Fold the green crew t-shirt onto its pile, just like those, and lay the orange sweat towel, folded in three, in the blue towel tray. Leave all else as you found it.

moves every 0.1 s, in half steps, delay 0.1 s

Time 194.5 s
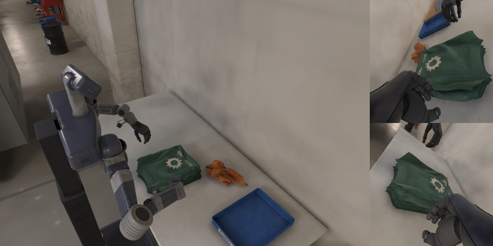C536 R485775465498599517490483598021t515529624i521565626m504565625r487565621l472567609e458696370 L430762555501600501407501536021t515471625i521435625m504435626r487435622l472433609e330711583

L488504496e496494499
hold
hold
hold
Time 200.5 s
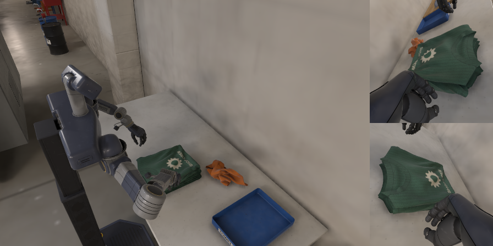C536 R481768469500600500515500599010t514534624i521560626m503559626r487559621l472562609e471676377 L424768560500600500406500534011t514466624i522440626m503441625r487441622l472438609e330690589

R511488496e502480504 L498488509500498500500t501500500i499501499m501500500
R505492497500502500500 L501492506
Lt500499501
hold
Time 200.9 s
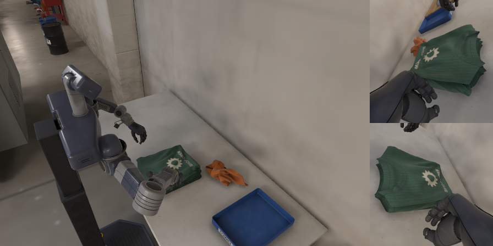C536 R483766468500600500516500599011t515534624i521560626m504559625r487560621l472562609e470673377 L424766561500600500406500533010t515466624i521441625m504441625r487440622l472438609e330688589

R498500499
hold
Lt507497500i501492502m500498501
Lt532484494i502468501m499484505r500491502l499498500
Lt547467481i504440490m499449503r498470504l495485500
Lt541453465i505434477m500422486r496440493l488462493
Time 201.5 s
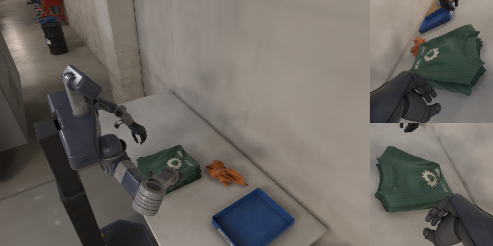C536 R483766468500600500516500599011t515534624i521560626m504559625r487560621l472562609e470673377 L424766561500600500406500533017t536458623i522421627m504431629r487435623l472437609e330688589

Lt514448457i504452474m501430476r496429476l487450482
Lt492460466i502476482m501460477r498449474l493460480
Lt489479482i501489490m501486488r499475481l498480486
Li500495495m500496495r500492492l502491492
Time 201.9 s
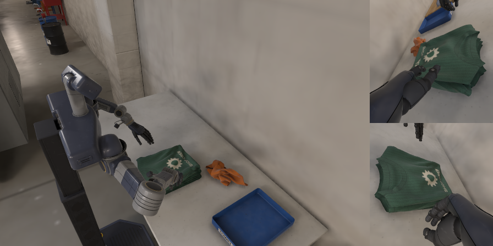C536 R483766468500600500516500599011t515534624i521560626m504559625r487560621l472562609e470673377 L424766561500600500406500533029t561400577i527361601m504352608r483360603l459385592e330688589

Lt497497498i500497497m500495495l501494494
Rt508503500i500508501m500502501 Lt498499500
Rt532516494i502533500m499517505r500509503l499502501 Lt498499500r500499499
Rt546533481i504560489m499552503r498531504l496513501
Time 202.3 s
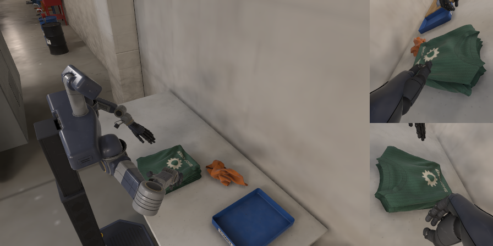C536 R483766468500600500516500599012t520535625i521565627m504561626r487560622l472562609e470673377 L424766561500600500406500533029t556396574i527357597m504346602r483356598l460377585e330688589

Rt541548466i504567476m500580484r496558495l489538494
Rt514552457i503547475m501571473r496568478l487546485
Rt492540467r497551474l490543476
Rt489521483r499525481l496524482
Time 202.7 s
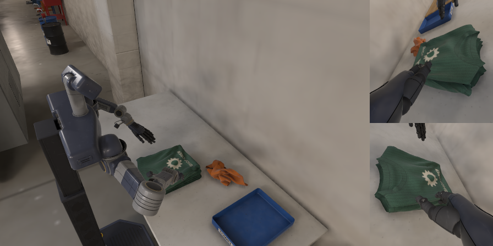C536 R483766468500600500516500599033t564596581i526638603m504648608r483635607l459610597e470673377 L424766561500600500406500533029t555396574i527357597m504346602r483355597l460377585e330688589

Rt494508494i501505494m500505494r500510490l502511491
Rt497502499m500503497l502504496
R495500493500496500500t498501499l502502498 L492502501500504500500
R491502485501490498500i500501499e489498491 L485504503498508499500
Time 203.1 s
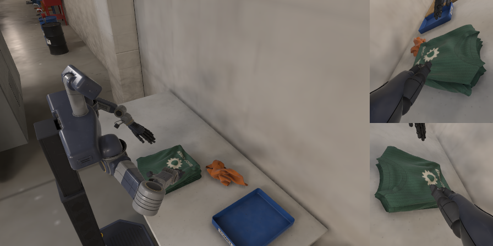C536 R483766468500600500515500599030t557603575i527643597m504653602r482645598l460621586e470673377 L424766561500600500406500533029t555396574i527357597m504346602r483355597l460377585e329688589

R490508477503486500500l500501499e474516477 L477506507497514498500
R488512473504480501500e459546465 L473512509498520496500
R487516472506476502500e451560462 L471518511497524495500
R488522473507472501500 L471524511497528495500
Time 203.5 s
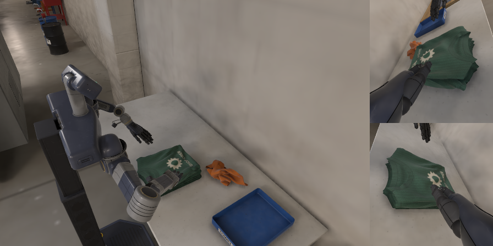C536 R480769462499600503501497600030t556603574i527643597m504653602r483645597l460623585e462681371 L419769563502600498412503547029t555396574i527357597m504346602r483355597l460377585e324692584

R492528478506472499500 L477530513497528495500
R495534483506472499500 L481534511497528495500
R498538486506472502500 L484538510497528495500e508536496
R497540488506472502500 L488540509498528496500
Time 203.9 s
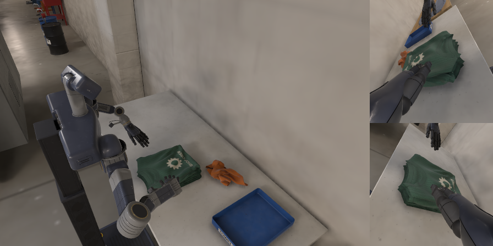C536 R479776459497600508479492598030t556603574i527643597m504653602r483645597l460623585e456695368 L415776566506600494424509564029t555396574i527357597m504346602r483355597l460377585e322701581

R497542490506472499500 L492542507498528496500
R499542494506472499500 L495544503497528495500
R501544498504474501500e524534521 L499546502495526496500
R505546504502476501500 L505548504498524499500
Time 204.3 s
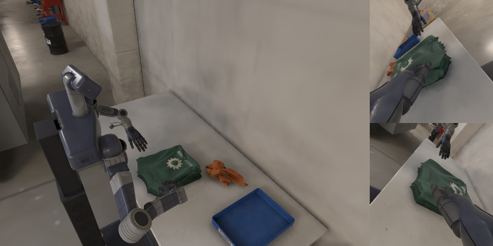C536 R479785458495599512460487591030t556603574i527643597m504653602r483645597l460623585e459704372 L414786567508599490439513578029t555396574i527357597m504346602r483355597l460377585e327710582

R506544505502480501500 L509544505498520499500
R507536508502486501500 L509536505498514499500
R502522504500492500500 L504520501500508500500
L500506500
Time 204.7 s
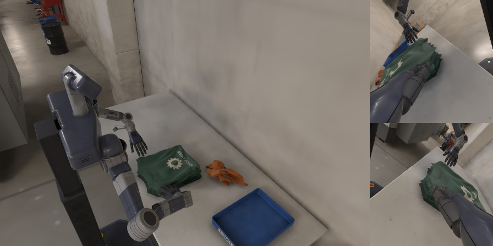C536 R481793459493599512449486585030t556603574i527643597m504653602r483645597l460623585e463710377 L416794568507599488449514585029t555396574i527357597m504346602r483355597l460377585e334715584

Le503494505
R498498499
hold
hold
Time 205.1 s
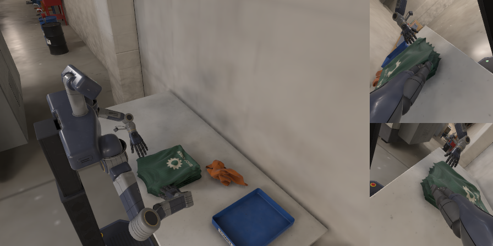C536 R480793459493599511449486585030t556603574i527643597m504653602r483645597l460623585e463710377 L416794568507599488449514585029t555396574i527357597m504346602r483355597l460377585e334715585

hold
hold
R500500497
hold
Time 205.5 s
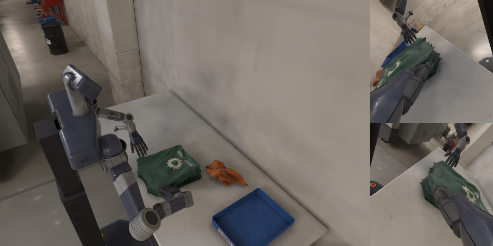C536 R481794459493599511449487585030t556603574i527643597m504654602r483645597l460623585e463710377 L416794568507599488449514585029t555396574i527357597m504346602r483355597l460377585e334715585

hold
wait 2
R500502497 L497504500
R502506494 L497508500
R505510491 L496510502
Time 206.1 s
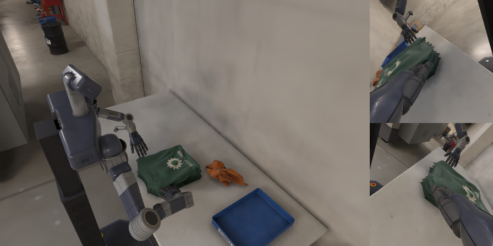C536 R481795458493599511449486585030t556603574i527643597m504654602r483645597l460623585e463711377 L416795568507599488449514585029t555396574i527357597m504346602r483355597l460377585e335715584

R505512491 L496512502
R503512492 L497512500
R501512493 L498512499
R499510494 L498510499
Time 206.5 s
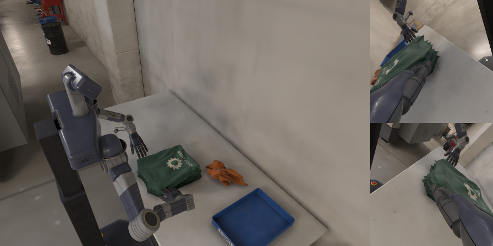C536 R482797457493599512449486585030t556603574i527643597m504654602r483645597l460623585e462713377 L415798568507599488449514585029t555396574i527357597m504346602r483355597l460377585e335717584

R498508499 L500506497
R496508505 L503504492
R494506508 L507504488
R493504509e506502505 L508502483
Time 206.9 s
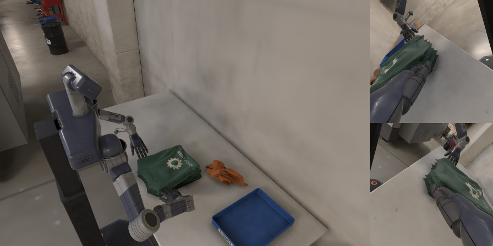C536 R482799458493599511449486585030t556603574i527643597m504654602r483645597l460623585e462714378 L417799567507599488449514585029t555396574i527357597m504346602r483355597l460377585e336718584

R493502509e508498503 L508500483
R491500511e508498503 L508498483m500500499
R490498513 L509498482m500499497
R488500516500498500500m499502498 L509500479m500499497
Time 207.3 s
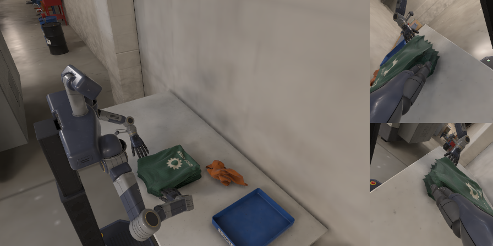C536 R481799459493599513450485585029t556603574i527643597m505651605r483645597l460623585e463714378 L418799565508599487448515584027t555396574i527357597m505351608r483355597l460377585e336719583

R488502516m499503496 L510502477502502501500m499494491
R486504517m499505493 L510504477m499492489e514494511
R486504517m499507491 L510506477m499490486e516494512
Rm499509490 Lm499489484
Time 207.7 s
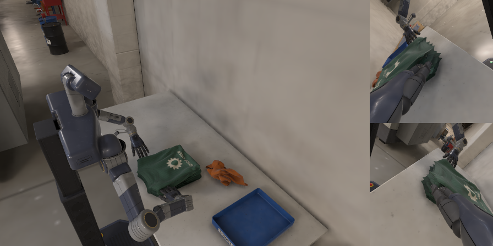C536 R480798460492599515450483585026t556603574i527643597m505646608r483645597l460623585e462715378 L418798564510598485448518584025t555396574i527357597m505355611r483355597l460377585e336719583

Rm498510490 Lm498487481
R490506513m498511489 Lm498486482
Rm498512488 Lm498485483
Rm498512487 Lm498484484
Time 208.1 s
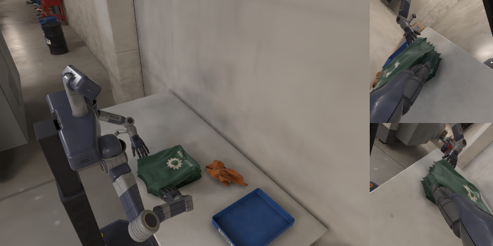C536 R479798461491598516450482585030t556603574i527643597m504653602r483645597l460623585e462715378 L419798562510598485449518584030t555396574i527357597m504346597r483355597l460377585e336719583

Rm499508490 Lm500492491
Lm501503507
Rm500501499 Lm501507512
Rm501498503 Lm501506510r499501501
